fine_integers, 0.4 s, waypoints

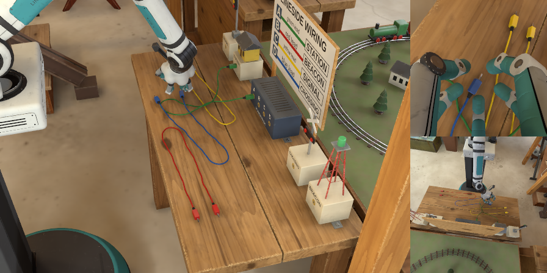R 565 234 70, 4 62 -78, 94 -29 -18, 44, tips 0 -30 147, 28 -9 146, 18 24 146, -18 24 147, -28 -9 147. Base. Camera 293 -1124 997, 20 73 -65, 96 -27 0
56482,23420,6994,-21036,-14594,-5490,4395,0,-2997,14685,2821,-930,14650,1760,2391,14636,-1781,2448,14673,-2841,-896,14678,0,0,0

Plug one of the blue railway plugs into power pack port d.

57534,23595,5422,-21200,-14422,-5535,4450,0,-3046,14652,2847,-920,14616,1792,2389,14622,-1827,2429,14654,-2846,-905,14674,10,0,1
